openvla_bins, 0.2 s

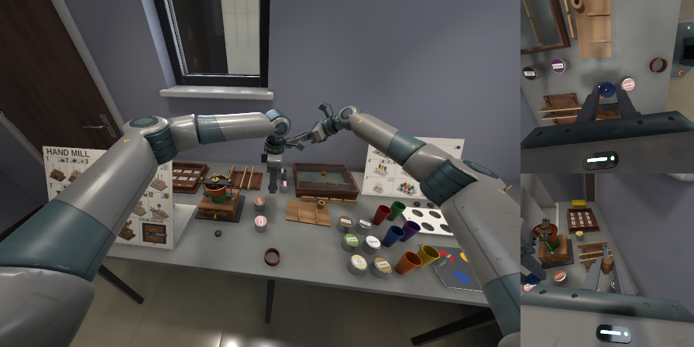R 131 -140 780, -72 21 66, 48 -54 69, 27. L 49 51 689, 0 78 62, -7 62 -78, 37. Base. Camera 640, 0 -79 -62

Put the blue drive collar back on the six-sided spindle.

128 128 128 128 128 128 0 105 104 114 127 125 126 53 128 128 128
